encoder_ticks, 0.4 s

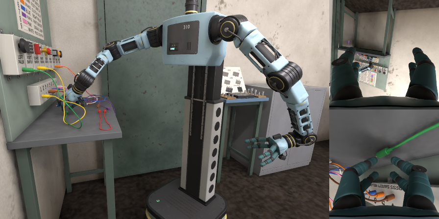R joints 65 54 -97 86 30 -80 30, 524 -457 866, 27 -67 -69, 93 37 0, 26, tips 19 -21 131, 19 21 131, -19 21 131, -19 -21 131. L joints -14 50 -118 43 67 98 -97, 3 365 724, 64 -67 -39, 68 72 -12, 112, tips 19 66 131, 19 -66 131, -19 -66 131, -19 66 131. Torso joints 761. Base. Camera 844 626 1101, -69 -69 -24, -71 70 2
2786,2668,939,3027,2390,1136,2394,26,19,-21,131,19,21,131,-19,21,131,-19,-21,131,1894,2618,707,2532,2806,3158,943,112,19,66,131,19,-66,131,-19,-66,131,-19,66,131,761,0,0,2048

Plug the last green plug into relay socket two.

2771,2520,998,2796,2476,1016,2477,27,19,-21,132,19,22,131,-19,21,131,-19,-21,131,1894,2618,708,2532,2806,3158,943,112,19,66,131,19,-66,131,-19,-66,131,-19,66,131,761,0,0,2048
